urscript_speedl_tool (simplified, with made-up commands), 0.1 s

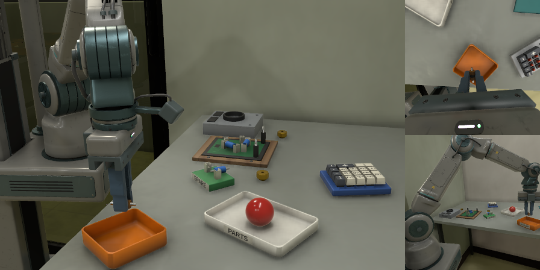R -129 322 622, 1 100 0, -16 0 -99, 13. Camera 396, -1 33 94, 100 3 0

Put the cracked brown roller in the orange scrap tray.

speedl(in_tool([-0.006, 0.010, 0.017, 0.00, 0.00, 0.00]), a=5)
rq_move(230)
